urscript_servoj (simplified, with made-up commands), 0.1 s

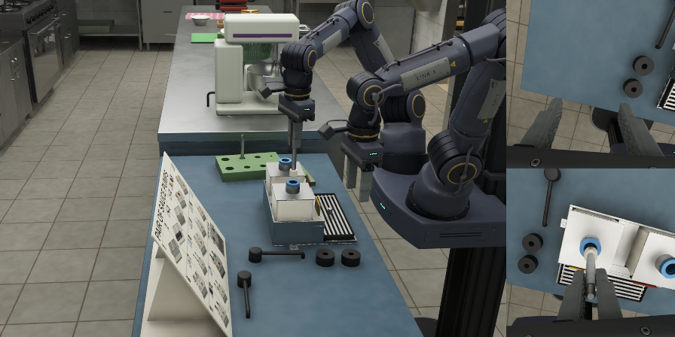R joints -36 43 11 73 -22 80 32, 440 82 278, 0 -1 -100, 34 -94 1, 11. L joints -1 -2 -14 108 -22 71 4, 340 354 270, 0 0 -100, 17 -98 0, 58. Torso joints 528. Base. Camera 668 1473 820, -8 -91 -40, -100 8 1
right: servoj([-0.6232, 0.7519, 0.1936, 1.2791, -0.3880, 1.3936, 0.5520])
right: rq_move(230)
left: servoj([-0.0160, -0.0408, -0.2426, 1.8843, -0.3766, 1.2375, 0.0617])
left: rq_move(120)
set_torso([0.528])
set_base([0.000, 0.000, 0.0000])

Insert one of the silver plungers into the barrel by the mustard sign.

right: servoj([-0.6221, 0.7544, 0.1930, 1.2912, -0.3884, 1.3758, 0.5559])
right: rq_move(255)
set_base([0.000, 0.000, 0.0004])
